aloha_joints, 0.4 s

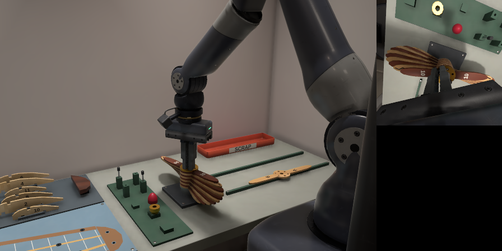R joints -15 38 96 0 45 70, 466 114 98, 0 0 -100, 82 57 1, 6. Torso joints 519. Base. Camera -277 539 476, 83 -47 -30, -50 -87 0
[-0.270, 0.666, 1.681, 0.006, 0.789, 1.226, 0.06, 0.519, 0.000, 0.000, 0.000]

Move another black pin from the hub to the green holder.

[-0.269, 0.638, 1.675, 0.005, 0.825, 1.225, 0.06, 0.519, 0.000, 0.000, 0.000]
